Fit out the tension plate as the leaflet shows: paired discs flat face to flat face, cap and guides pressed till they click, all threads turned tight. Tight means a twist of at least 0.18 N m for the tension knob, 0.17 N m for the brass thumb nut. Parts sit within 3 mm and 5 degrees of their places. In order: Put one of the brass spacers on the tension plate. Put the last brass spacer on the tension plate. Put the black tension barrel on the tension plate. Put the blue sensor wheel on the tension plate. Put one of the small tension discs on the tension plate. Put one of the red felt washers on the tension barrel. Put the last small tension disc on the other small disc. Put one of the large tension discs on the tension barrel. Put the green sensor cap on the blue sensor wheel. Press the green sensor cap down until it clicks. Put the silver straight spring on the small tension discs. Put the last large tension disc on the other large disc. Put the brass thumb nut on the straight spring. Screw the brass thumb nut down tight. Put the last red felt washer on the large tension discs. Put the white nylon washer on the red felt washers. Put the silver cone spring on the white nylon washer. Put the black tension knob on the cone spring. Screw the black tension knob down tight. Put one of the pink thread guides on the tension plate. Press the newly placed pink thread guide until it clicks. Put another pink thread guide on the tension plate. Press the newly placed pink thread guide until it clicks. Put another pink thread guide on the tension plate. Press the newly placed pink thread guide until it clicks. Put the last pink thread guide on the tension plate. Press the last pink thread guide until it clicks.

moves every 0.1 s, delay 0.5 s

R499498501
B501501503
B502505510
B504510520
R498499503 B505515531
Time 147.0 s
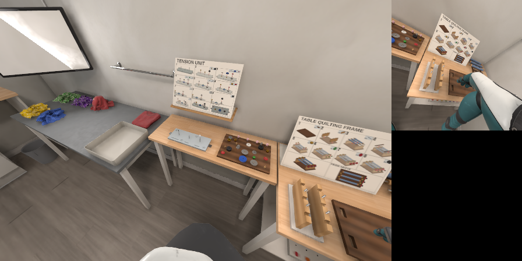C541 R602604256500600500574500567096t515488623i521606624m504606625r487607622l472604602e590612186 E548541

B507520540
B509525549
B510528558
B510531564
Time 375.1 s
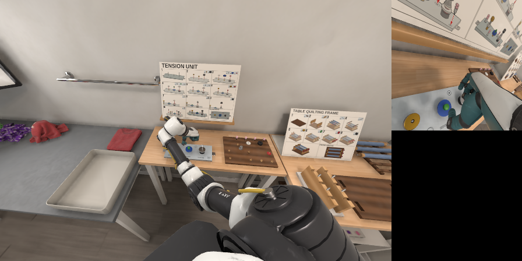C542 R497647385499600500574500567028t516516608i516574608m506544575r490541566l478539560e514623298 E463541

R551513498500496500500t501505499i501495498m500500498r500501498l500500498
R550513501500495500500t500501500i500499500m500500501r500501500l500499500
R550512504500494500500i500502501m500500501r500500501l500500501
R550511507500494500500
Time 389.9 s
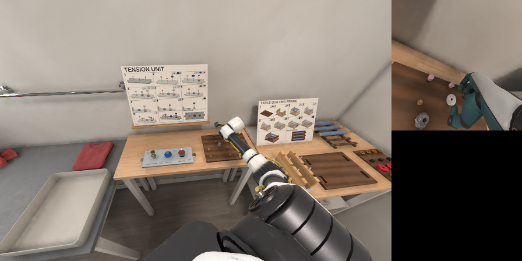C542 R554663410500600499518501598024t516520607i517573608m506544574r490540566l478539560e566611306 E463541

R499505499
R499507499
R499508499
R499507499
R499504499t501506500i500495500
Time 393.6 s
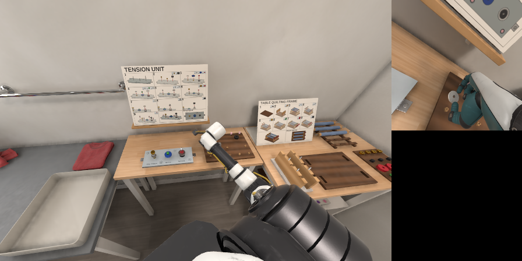C542 R515654388500600500495500600013t517527607i517565608m506544566r490542559l479541554e555624294 E463541

R456489484500493500500
R466496487500494500500
R479502491500495500500
R491503495
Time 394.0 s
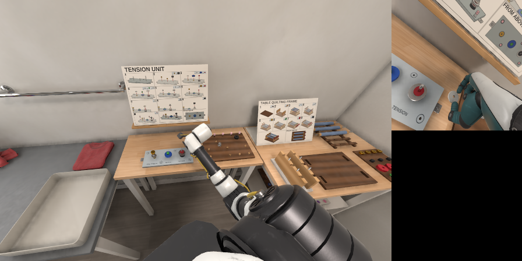C542 R495649380500600500485500599013t518527607i517565608m506544566r490542559l478540553e534630290 E463541

hold
R500499499
hold
hold
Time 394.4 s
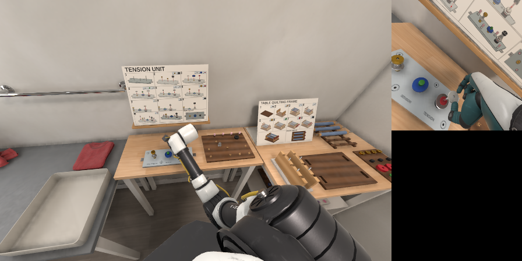C542 R481648375500600500477500597013t518527607i518565608m506544568r490541560l478540554e522631287 E463541

R502499500
R505500501
R505501501
R502502500
R500503499
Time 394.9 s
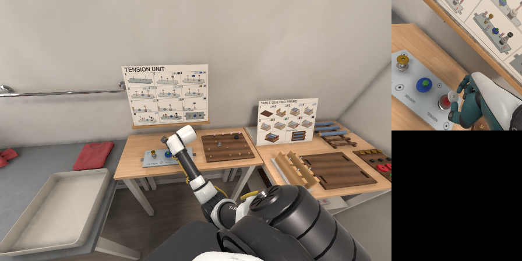C542 R480649375500600500475500597013t518527607i518565608m506544568r490541560l478540554e520631286 E463541

R499503498
R499502498
hold
hold
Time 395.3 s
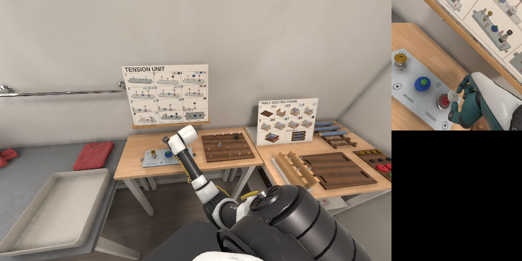C542 R481649375500600500476500597013t518527607i518565608m506544568r490541560l478540554e521631286 E463541

hold
R499493499502500495500
R498489498504500490500
R497491497505500488500
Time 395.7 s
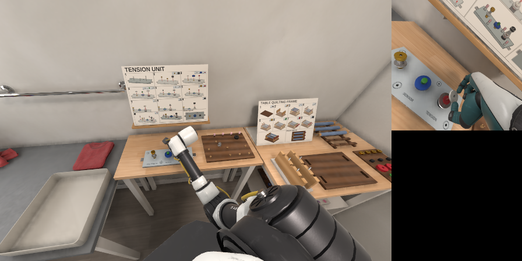C542 R481651375500600500476500597013t517527607i518565608m506544568r490541560l478540554e522631286 E463541

R498496497505500488500
R499498497505500488500
R499499498505500489500
R499500498
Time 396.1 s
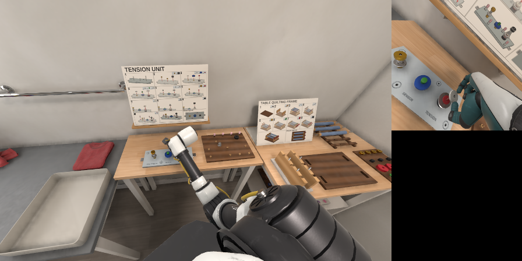C542 R481649375504600502476499597013t517527607i518565608m506544568r490541560l478540554e518631285 E463541

R499502499501500498500
R500503499
R500503499
hold
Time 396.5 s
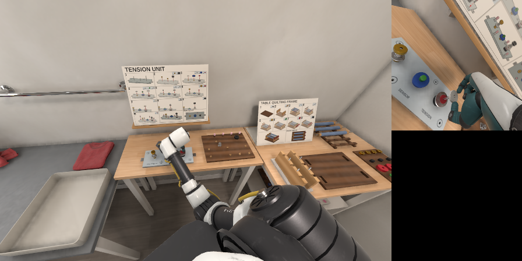C542 R482648375522597509475497597013t517527607i518565608m506544568r490541560l478540554e511630281 E463541

hold
hold
R499509498
R499519498
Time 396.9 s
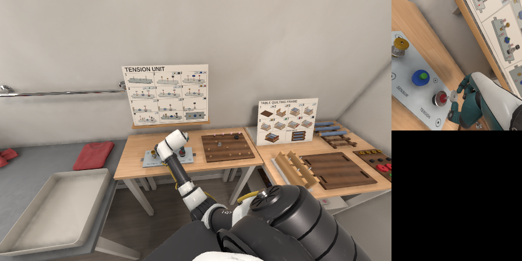C542 R482649375525596511475496597013t517527607i518565608m506544568r490541560l478540554e510630280 E463541

R500520498
R500515498t500501499i500497498r500500501
R499508498t500501500i500499500r500500501
Rt500499500i500501500r500500499
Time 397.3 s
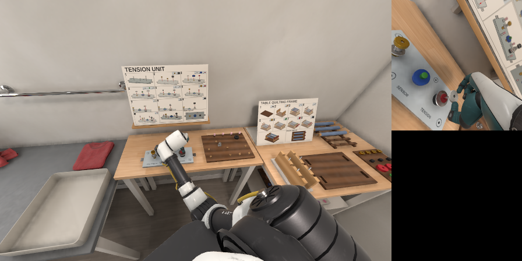C542 R482650375525596511475496597013t517527607i518565608m506544568r490541560l478540554e511631280 E463541

Rt500496500i500503500r500500499
Rt499494501i499505500
Rt499494500i499507500m500500502r500500502l500500502
Rm500499505r500498503l501498503
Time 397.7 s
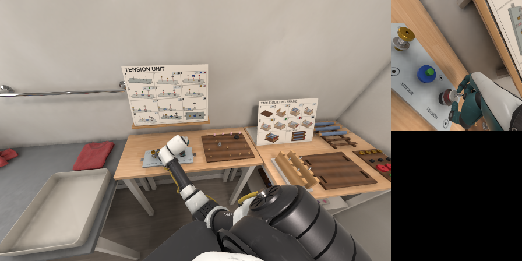C542 R482658375525596510475496597013t517527607i517565608m506544568r490541560l478540554e512631278 E463541

Ri500503499m500499507r500498503
Rr500499503l501499503
R501497500m500501505
R505492501499500503500r500500502
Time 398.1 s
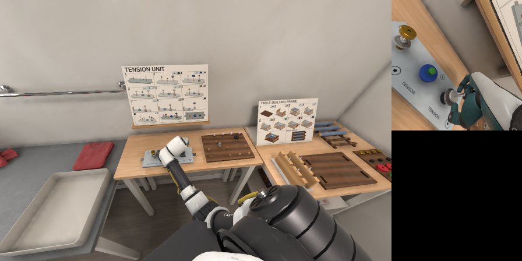C542 R481659375525596510475496597019t517523607i517569608m506544568r490541559l478540554e512632278 E463541

R510486503497500507500
R517487506495500512500m500500499r500500502l500501501
R522491507494500515500m500500498
R520494506494499513500m500500498l500500501
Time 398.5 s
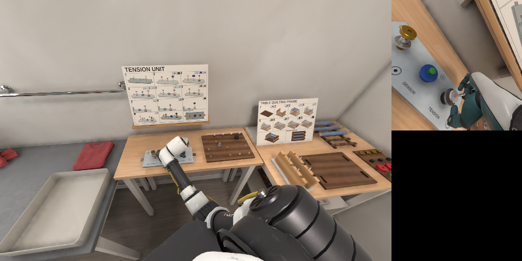C542 R481659375525596510475496597023t516520607i517573607m506543574r491540564l479538558e512632278 E463541

R514494504496499510500
R506496500498500505500
hold
R499498499
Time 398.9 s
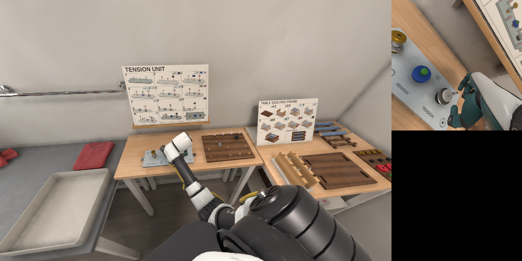C542 R487655377512599505475498597024t516520607i517574607m506544576r491540566l479539559e525632284 E463541

hold
hold
hold
hold
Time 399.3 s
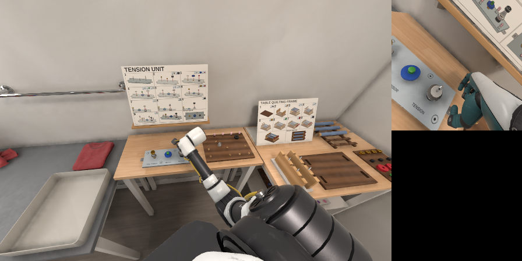C542 R491654378500600500475500597024t516520607i517574607m506544575r491540566l479539560e532631287 E463541

R501499500
hold
R500499499
hold
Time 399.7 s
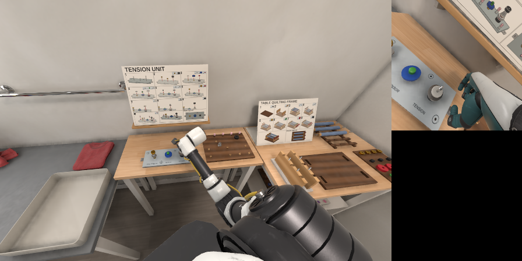C542 R491654378500600500475500597024t516520607i517574607m506544575r491540566l479539560e533631288 E463541

hold
Rt500500501i500501502
Rt501495508i500508511m499500511
Rt501485516i501520517m498514535
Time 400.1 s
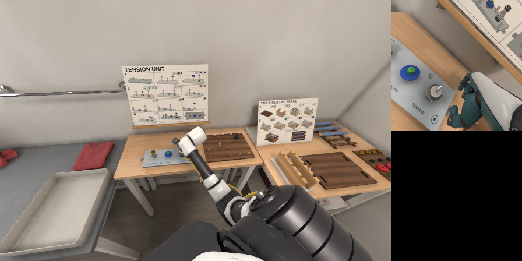C542 R491654378501600500475500597024t516520607i517574607m506544575r491540566l479539560e533631288 E463541

Rt499474515i503527513m499537546
Rt500475508i506521505m501557536
Rt499483501i506510500m502543515
Rt499493499i504503500m501525502
Rt499497499m500511499
Rm500507500
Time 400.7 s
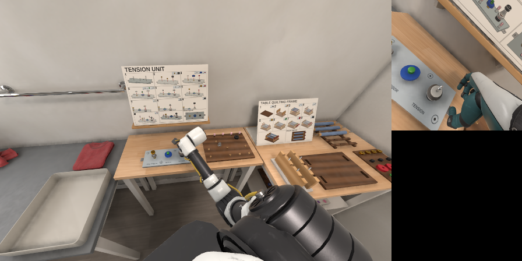C542 R491654378501600500475500597044t517510620i517590623m505549600r491540566l479539560e533631288 E463541

hold
R504498500500502501500t499511501i500488500m500488500
R512497503500506501500t499516502m500488500
R519497505500508500500t500515501i500489500m500489500
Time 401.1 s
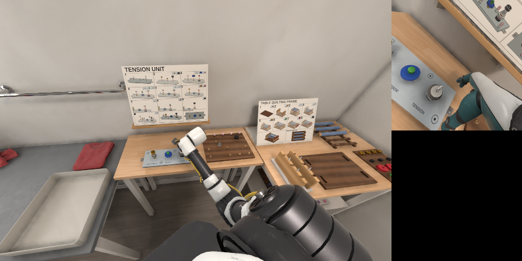C542 R491654378501600500475500597096t516488623i523605625m506601625r491540566l479539560e533631288 E463541

R522498506500508500500t500511500i501489500m500488500
R522498506500506500500t500510500i500488500m500488500
R522497506500505500500t500512500i500489500m500488500
R522497506500505499500t500511500i500488500m500488500
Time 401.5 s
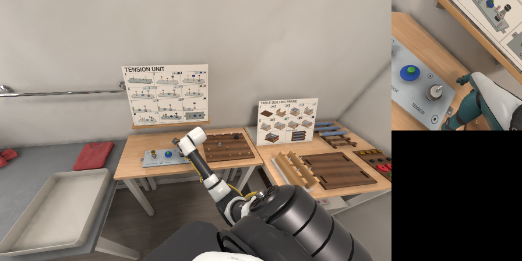C542 R493654379500600500477500597089t515494624i523596626m506599626r491540566l479539560e535631288 E463541

R522498506500506499500t500509500i500489500m500488500
R522498506500506500500t500508500i500495500m500494500
R522498506500506500500t500503500i500497500m500495500
R522499506500506500500t500504500
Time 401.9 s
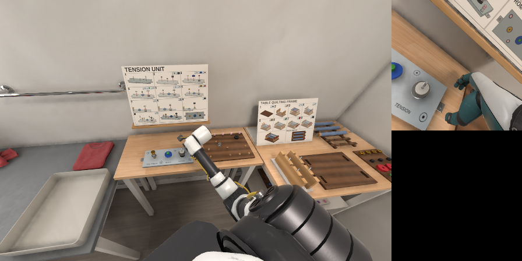C542 R501654381500600500487500599062t515508625i524584626m506586626r491540566l479539560e541629290 E463541

R522499505500506500500t500503499i500497499m500497499r499501499l500500499
R522499506501506500500t500502500i500499500m500499500r499501500
R522499507501506500500
R521499507500506500500
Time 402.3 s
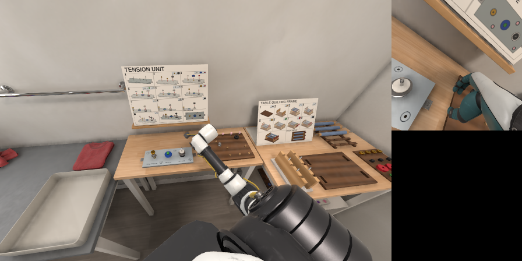C542 R511653385500600500496500600036t515521625i524571626m506572626r491540566l479539560e552626293 E463541

R521499507500506500500
R521499507500506499500
R521498507500506499500
R521497508500506500500
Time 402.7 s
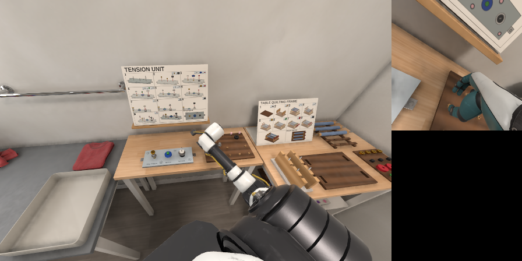C542 R520654387500600500504500600030t515524624i524569625m506569625r490540566l479539559e558623294 E463541

R521498508500506500500
R518501508500506500500
R514506506500507500500
R509507503500506500500
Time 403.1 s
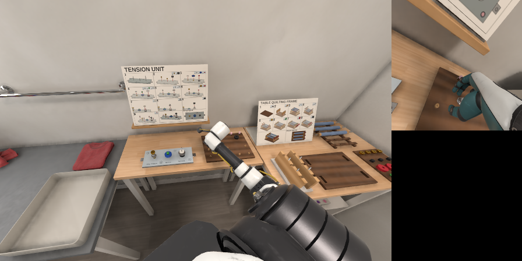C542 R529654391500600500513500599031t515524625i524569626m506570626r490540566l479539559e565619296 E463541

R503503501
hold
hold
hold
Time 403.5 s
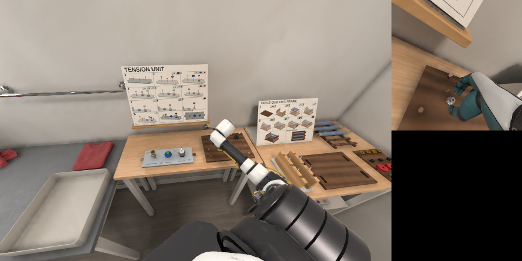C542 R539655395500600500523500597031t515524625i524569626m506570626r490540566l479539559e569615298 E463541

hold
hold
R499498498
hold
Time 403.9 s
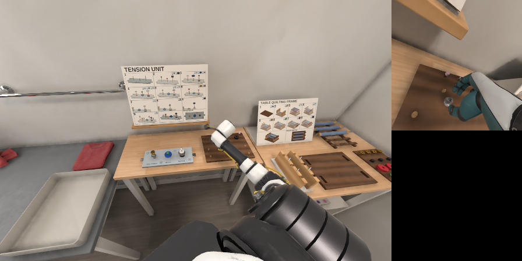C542 R541657396500600500527500596031t515524625i524569626m506570626r490540566l479539559e568615298 E463541

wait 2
R499503499
R499508499
R499511499
R499511500
R499509499
R499506499t500506500i500494500m500494500
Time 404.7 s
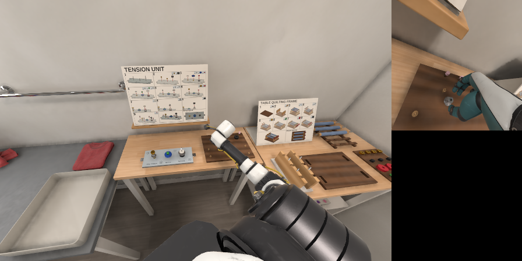C542 R541657396500600500527500596031t515524625i524569626m506570626r490540566l479539559e568616298 E463541

R500503499
R500501499t500506500i500494500m500494500
Rt500505500i500494500m500494500
R499499499t500505500i500494500m500494500
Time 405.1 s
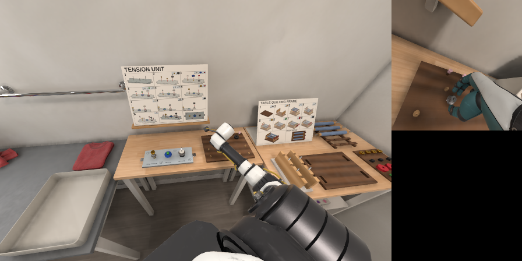C542 R540662396500600499527501596031t515524625i524569626m506570626r490540566l479539559e566618297 E463541

Rt500501499i500494499m500499499
Rt500505498i500498499m500498498
Rt501510497i499497499m500496498r500500498l500500499
Rt501513496i499496498m500494498r500500497l501500497
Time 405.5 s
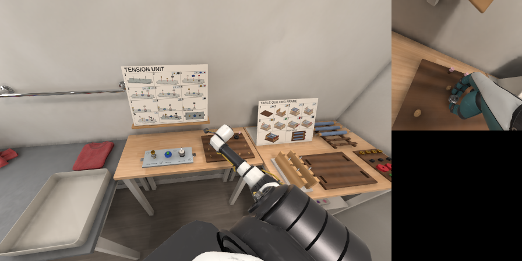C542 R540664396500600500527501596018t515530625i524563626m506563626r490540566l479539559e565618297 E463541

Rt501510498i499496499m500495499
Rr500500497l501501497
R500497499m500495498r500500497
R500491499t501510497l500500498
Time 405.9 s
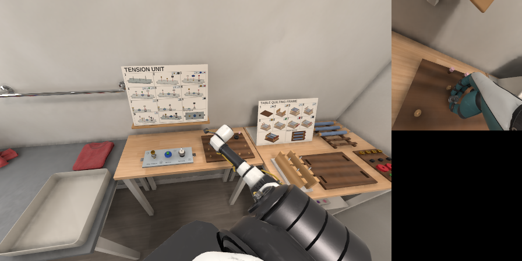C542 R540664396500600500527500596015t515530624i524560626m506561625r490540566l479539559e565618297 E463541

R498484499501499500500i499495498r500500497l500500498
R491482496501496500500l500500498
R481484491500494500500r500501497l500501498
R467485486499493500500t501511497l500501498
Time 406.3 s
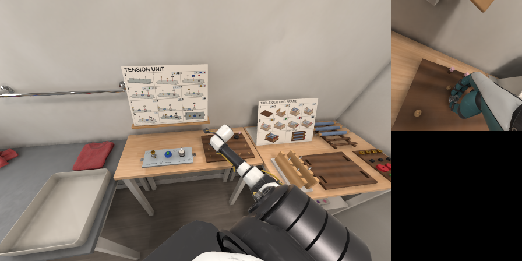C542 R540664396500600500527500596014t515532625i524560626m506561626r490540563l479539556e565618297 E463541

R456486482500492500500r500501498
R451487480500491500500r500501498l500501499
R449487480500491500500m500494498l500501499
R449485483500490500500r500501499
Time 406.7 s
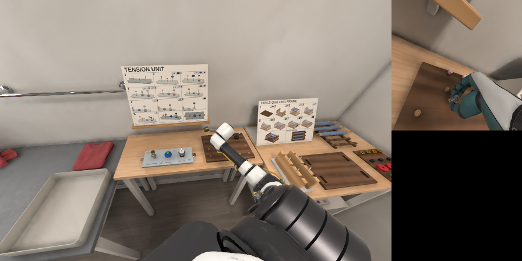C542 R538658394500600500523500597014t515532624i524560625m506561626r490540559l479540553e567617297 E463541

R449484484500489500500
R449484485500489500500t501512496i499494498r500501500
R450484486500490500500
R450483485500490500500
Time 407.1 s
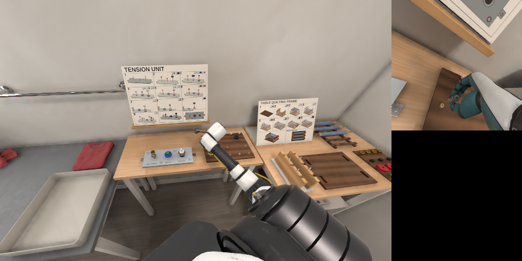C542 R520653387500600500511500599014t515532624i524560625m506561626r490541557l478541551e553625293 E463541

R453484484500490500500m500493497
R464493487500491500500
R477501491500492500500
R490503496
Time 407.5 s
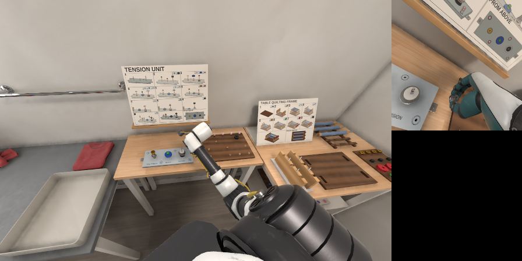C542 R498647380500600500496500600014t515532624i524560625m506561626r490542556l478542551e532630290 E463541

hold
hold
hold
Rt502512497
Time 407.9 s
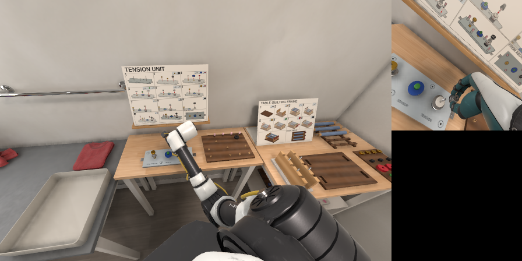C542 R481643375500600500482500598014t515532624i524559625m507561626r490543556l478542551e517630287 E463541

hold
R500499498
R500500497
R500502496
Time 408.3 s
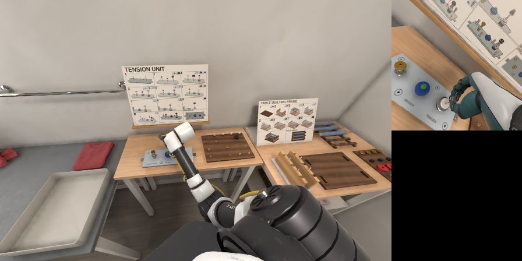C542 R479644375500600500480500598014t515532624i524559625m507561626r490543556l478542551e517630287 E463541

R500502497
R500502498
R500503499
R499503499
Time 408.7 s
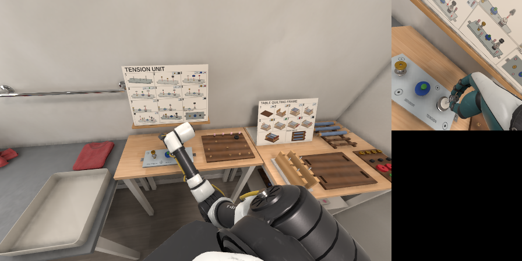C542 R479644374500600500480500598014t516532624i524559625m507561626r490543556l478542551e517630286 E463541

hold
R500502498
hold
R500498498
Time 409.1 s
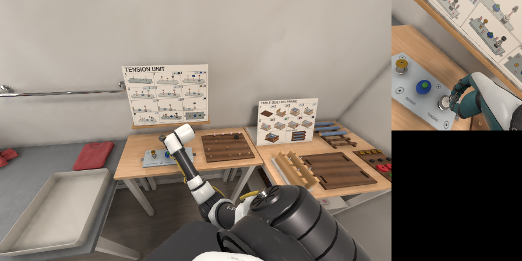C542 R479646374500600500480500598014t516532624i524559625m507561626r490543556l478542551e517630286 E463541

R500499498
R500507499
R500514499
R500515498
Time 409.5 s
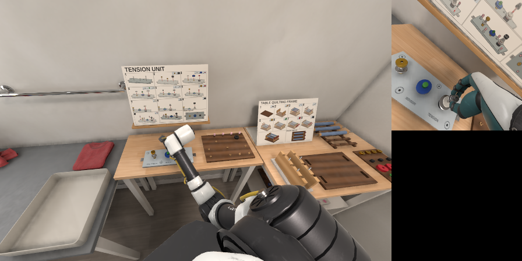C542 R479647374500600500480500598014t516532624i524560625m507561626r490543556l478542551e518631285 E463541

R499511498t501509498i499496499m499495498
R499505498t500503499i500498499m500498499
R500501498500499500500t500499500i500501500m500501500
Rt500497500i500503500m501503500
R500498499500500500500t500495500i500505500m500505500
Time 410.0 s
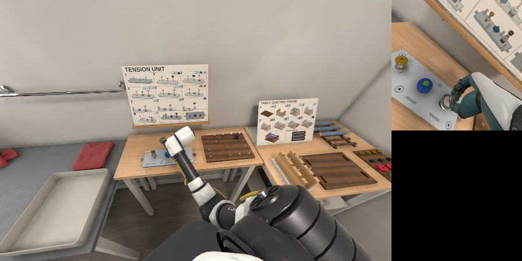C542 R479651374500600500480500598014t516532624i524560625m507561626r490543556l478542551e519631283 E463541

Rt500492500i500509500m500509500r500499502l501498504
Rt500494500i499507500m499506500r500498506l500499503
Rt500497500r500499505l501498506
Rr500499503
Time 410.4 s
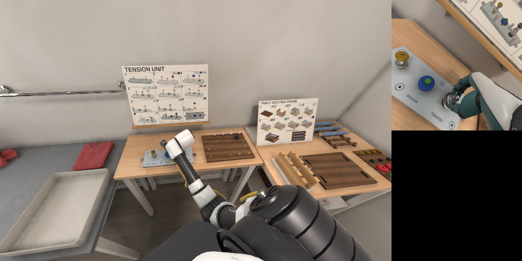C542 R479654374500600500479500598015t515531624i525561625m507562626r490543556l478542551e519632283 E463541

R500497499t500496500i500504500m500504499r500500502l500500503
R503489500i500504500r500500502l500500502
R509482503500501500500r500500502l500500502
R526486510500502500500m500501500r500500502
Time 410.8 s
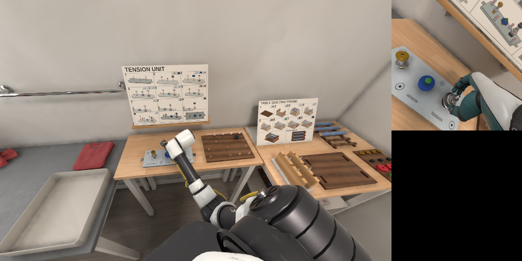C542 R479654374500600500479500598032t515524624i524570626m506571626r490541560l478540554e519632283 E463541

R543495517500502500500t500499500r500500502
R552502519500502500500
R554505517
R553506515500502500500
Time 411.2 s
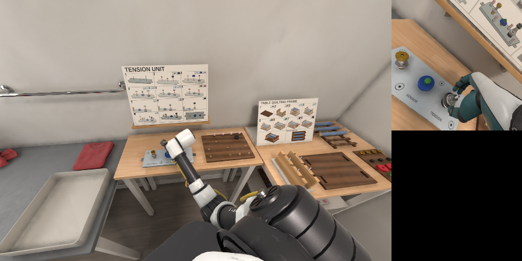C542 R480651374500600500479500598038t515521624i524573626m506574625r490541563l478539558e520631285 E463541

R553506514
R553506514500502500500
R552504515500502500500
R551500518501502500500
